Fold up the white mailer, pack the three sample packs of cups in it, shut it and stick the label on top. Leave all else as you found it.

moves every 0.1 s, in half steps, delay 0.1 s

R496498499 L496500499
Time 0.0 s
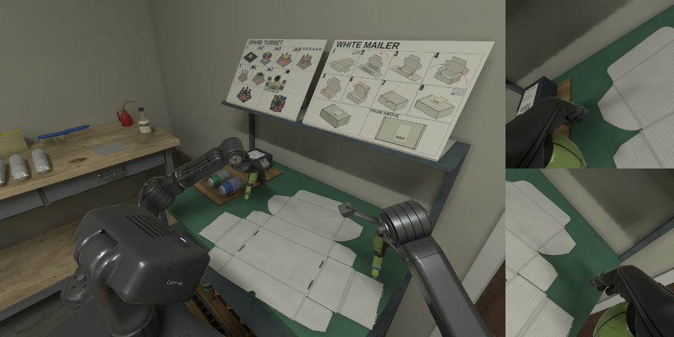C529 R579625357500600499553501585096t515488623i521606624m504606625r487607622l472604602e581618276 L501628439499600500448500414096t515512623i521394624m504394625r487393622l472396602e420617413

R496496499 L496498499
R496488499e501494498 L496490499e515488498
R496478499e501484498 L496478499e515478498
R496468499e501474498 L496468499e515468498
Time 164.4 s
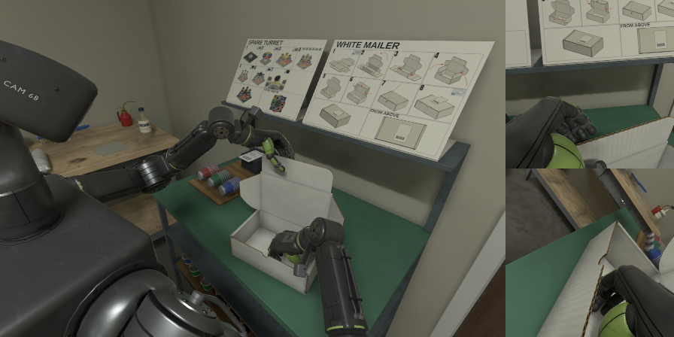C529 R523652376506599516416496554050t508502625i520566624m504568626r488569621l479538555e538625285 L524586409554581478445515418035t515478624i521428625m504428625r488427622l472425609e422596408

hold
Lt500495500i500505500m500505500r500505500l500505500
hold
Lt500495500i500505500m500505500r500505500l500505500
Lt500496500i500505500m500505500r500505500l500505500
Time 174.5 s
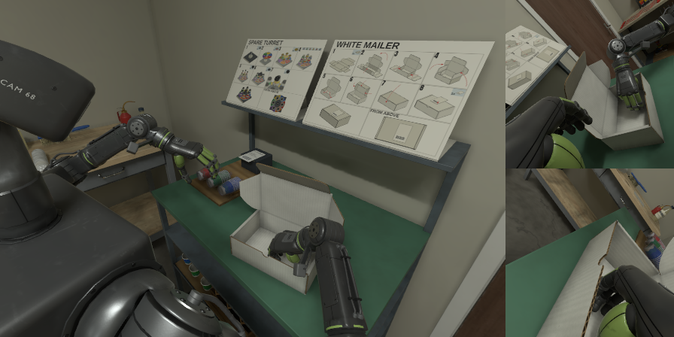C529 R523652376506599516416496554051t508501625i520565624m504568626r488569621l479538555e538625285 L460598411532595500407531517073t515497625i521409625m503409626r488408621l472407608e356594409

R503522528
R505516545498500499500
R503514550
R499512549
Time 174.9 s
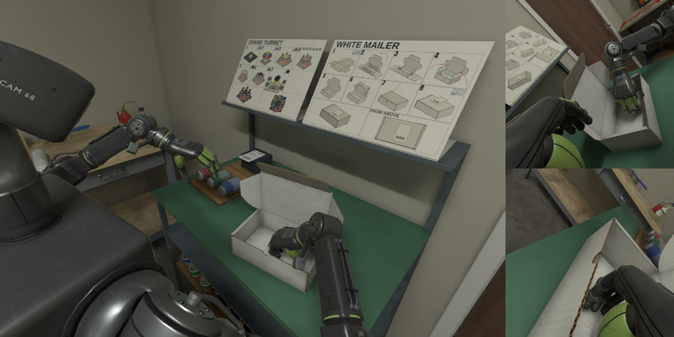C529 R524652382507599514416498555051t511500625i520562624m504568626r488569621l479538555e537624294 L461599411532595500406531517073t515498625i521409625m503409626r488408621l472407608e356595409

R497512549t499505501
R497512549
R497510549 L497500497
R497510549t500504500
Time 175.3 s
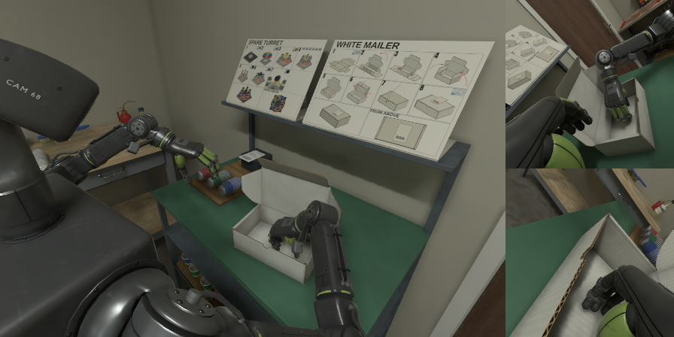C529 R524652393507599514416498555051t511500625i520562624m504568626r488569621l479538555e535623304 L461598411532595500406531517073t515498625i521409625m503409626r488408621l472407608e355594409

R497512549
R499512535
R498512514
hold
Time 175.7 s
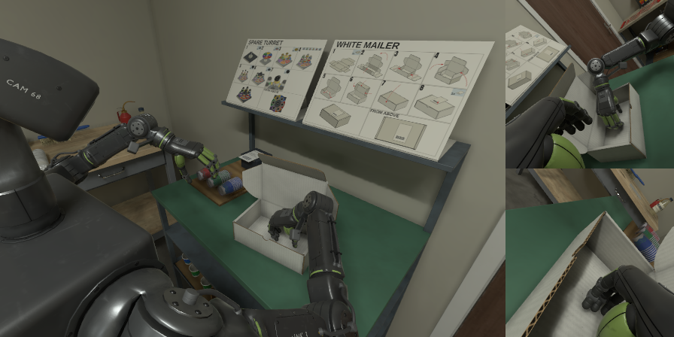C529 R524652402506599514416498555050t511500625i520563624m504568626r488569621l479538555e533621311 L461598411532595500406531517073t515497625i521409625m503409626r488408621l472407608e355594409

hold
R500506492 L499504502502502501500
R504480476 L505520522508512502500
R506450460 L510536542514524502500
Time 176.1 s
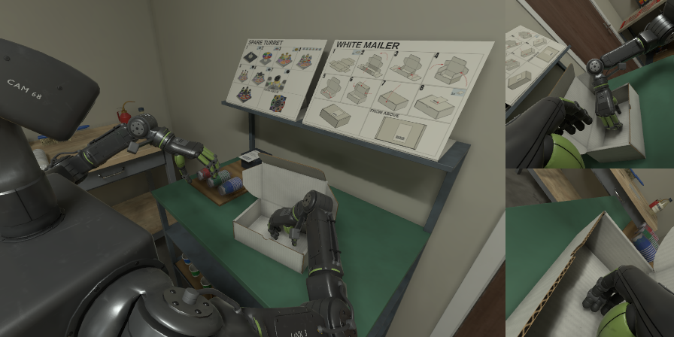C529 R524652402506599514416498554049t511503625i520566625m504568626r488569621l479538555e534621310 L461599412531595500407531519073t515498625i521409625m503409626r488408621l472407608e356595410

R508426455502502501500 L510542548516530500500
R504424453502502501500 L509542546516530500500
R500452469 L505526528512518501500
hold
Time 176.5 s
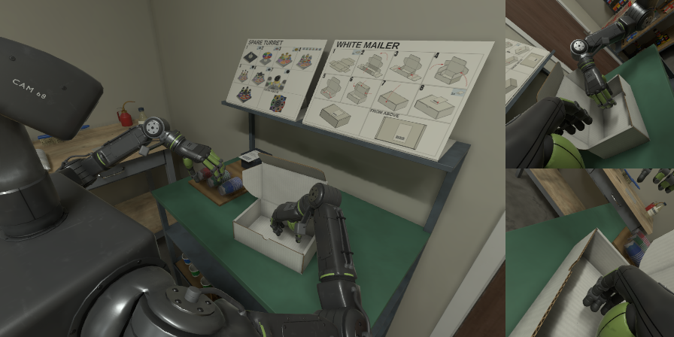C529 R526638393507599515417497555050t511503625i520568625m504568626r488569621l479538555e539618304 L463608423531595504413527541073t515498625i521409625m503409626r488408621l472407608e362599411

R499498498
hold
R496490493502500499500 L499506504502504501500
R489454479509500498500 L502522523508516500500
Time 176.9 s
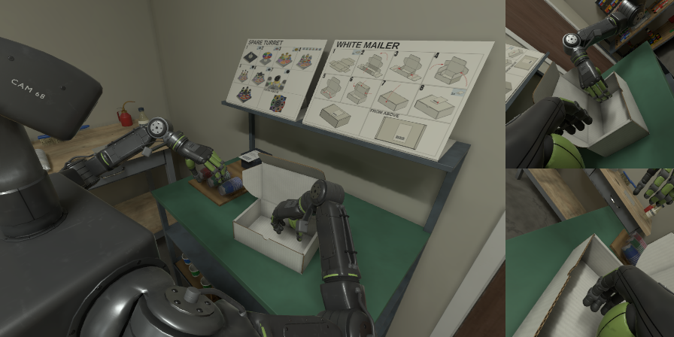C529 R526637392506599515417497555049t511503625i520568625m504568626r488569621l479538555e539618304 L463608423531595505413526542073t515498625i521409625m503409626r488408621l472407608e363599411

R496426462513502499500 L506536541515524500500
R520434447509508506500 L508540548518528501500
R544458437503514513500 L509542550518530503500
R562476431497518520500 L511542551518530503500
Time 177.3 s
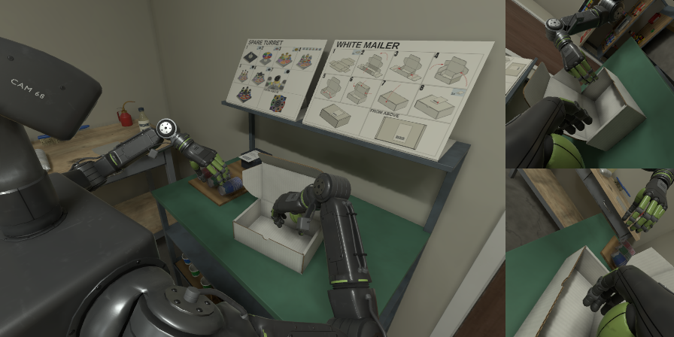C529 R528623384505598522419491558049t511503625i520568625m504568626r488569621l479538555e544616294 L465615433531594509423520560073t515498625i521409625m503409626r488408621l472407608e371601413

R571482428494520523500 L509538544516526500500
R573486426492520523500 L505520522510514501500
R570486423490520522500 L497506503
R558488414489522520500
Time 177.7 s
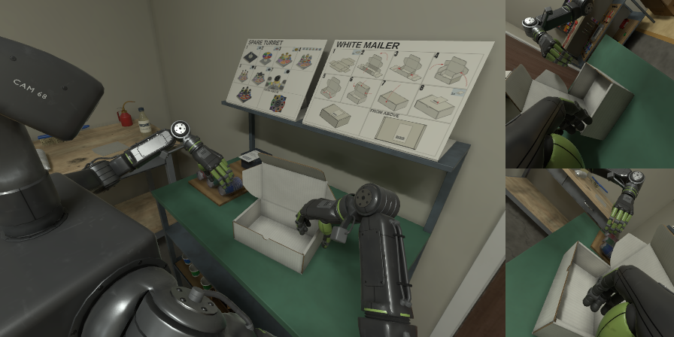C529 R543619369492598518431482570049t511503625i520568625m504568626r488569621l479538555e547613280 L467621441532594512433513573073t515498625i521409625m503409626r488408621l472407608e377601414

R545492408487522519500
R538494404485522519500
R538494403485522519500
R538494403485522519500 L498502499
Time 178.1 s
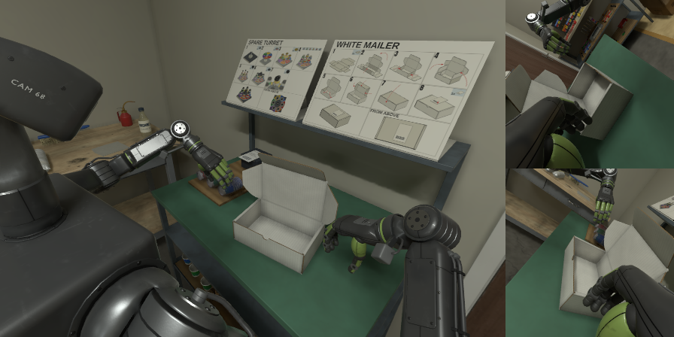C529 R553617349480597510446480582049t511503625i520568625m504568626r488569621l479538555e547609262 L467621440532594513432513573073t515498625i521409625m503409626r488408621l472407608e377601414

R536494402485522519500
R537496400485524519500
R530496411487520517500
R514500448491510510500
